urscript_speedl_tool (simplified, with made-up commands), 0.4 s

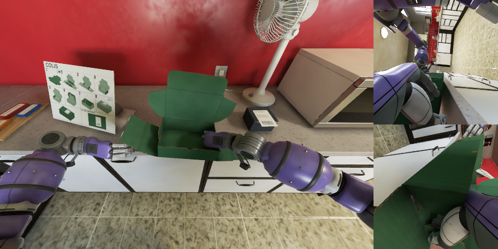R 113 477 366, 6 68 73, -100 1 7, 0, tips 13 32 125, 20 45 124, 4 47 123, -12 47 121. L -246 441 289, 59 58 56, -79 31 53, 35, tips 15 -22 124, 21 -72 126, 4 -71 125, -12 -72 121. Base. Head 0 46. Camera 1386, 0 72 69, 100 0 0

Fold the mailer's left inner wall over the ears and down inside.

right: speedl(in_tool([0.005, -0.002, 0.002, 0.00, 0.00, 0.00]), a=5)
right: rq_move(255)
right: set_thumb([0.000, 0.000, 0.000])
right: set_index([0.000, 0.000, 0.000])
right: set_middle([0.000, 0.000, 0.000])
right: set_ring([0.000, 0.000, 0.000])
left: speedl(in_tool([-0.012, -0.039, 0.038, -0.04, 0.00, -0.11]), a=5)
left: rq_move(161)
left: set_thumb([0.000, 0.000, 0.000])
left: set_index([0.000, 0.000, 0.000])
left: set_middle([0.000, 0.000, 0.000])
left: set_ring([-0.001, -0.002, 0.003])
set_base([0.000, 0.000, 0.000])
set_head([0.00, 0.00])
